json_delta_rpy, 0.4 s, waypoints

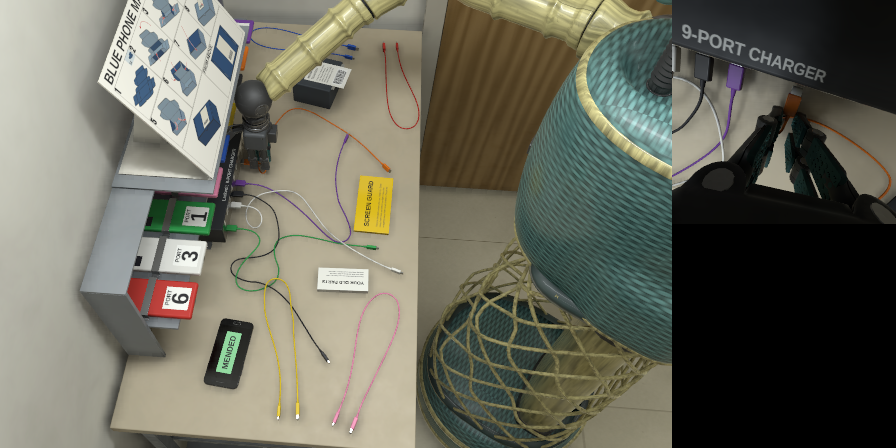R 809 161 39, 3 2 -100, 50 -86 0, 15. Base. Camera 59 898 1396, 30 -43 -85, -82 -57 0

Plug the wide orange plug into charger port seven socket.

{"arm": {"position": {"x": 7.0, "y": 4.4, "z": -0.4}, "rotation": {"roll": 0.1, "pitch": -0.2, "yaw": 0.0}, "grip": 0.07}}
